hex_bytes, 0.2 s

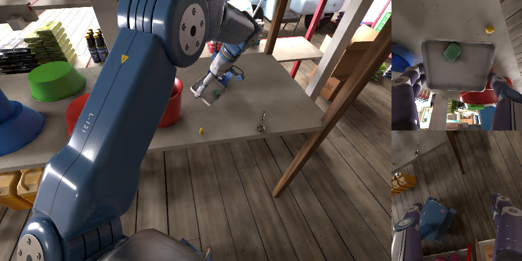R 569 269 84, -14 89 43, 97 21 -12, 126, tips 0 -75 146, 12 74 147, -12 74 147. L 40 412 591, -37 90 25, -57 -1 -82, 115, tips 0 67 146, 12 -66 147, -12 -65 147. Camera 1289, -1 75 67, 100 1 0

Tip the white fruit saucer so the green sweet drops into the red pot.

8008008008008008000008008008008008008008008008007F58067F08057F07FD342800800800800800800800800800
